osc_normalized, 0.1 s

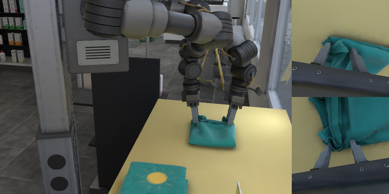R 426 76 843, 16 -3 -99, -32 -95 -2, 47. L 555 34 843, -15 3 -99, -32 -95 2, 50. Base. Camera 46 -1103 1432, 13 92 -38, 99 -15 0

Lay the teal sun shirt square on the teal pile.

[0.009, 0.027, 0.000, 0.020, -0.003, 0.000, 0.19, 0.010, 0.027, 0.000, 0.025, -0.003, 0.000, 0.15, 0.000, 0.000, 0.000]
